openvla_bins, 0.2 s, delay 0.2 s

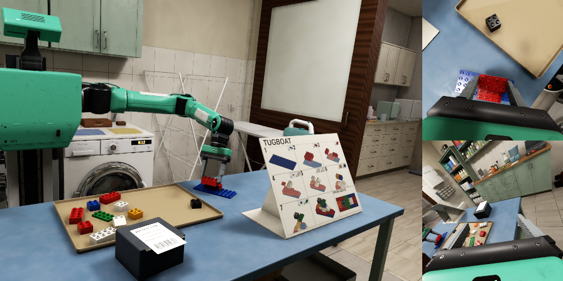R -559 20 695, 87 41 -29, -47 45 -76, 110. L -2 144 1178, -22 96 -14, -91 -15 39, 63. Base. Camera 431, 8 -98 -20

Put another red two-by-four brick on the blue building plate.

128 128 128 128 128 128 255 128 134 130 128 130 129 123 128 128 128
